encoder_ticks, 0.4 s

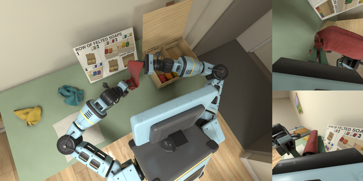R joints 140 50 -100 111 -138 0 -119, 589 -58 1140, 51 86 -1, 86 -51 0, 4. L joints 121 36 -68 112 -89 62 -83, 510 7 1042, 26 -70 -67, 22 -63 75, 8. Torso joints 337. Base. Camera 268 181 1868, 21 -23 -95, -49 -87 10
3645,2616,905,3306,473,2048,694,4,3420,2459,1270,3321,1035,2752,1103,8,337,0,0,2048

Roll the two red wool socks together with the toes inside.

3638,2616,907,3306,471,2047,692,5,3358,2413,1201,3276,955,2708,1084,6,339,0,0,2048
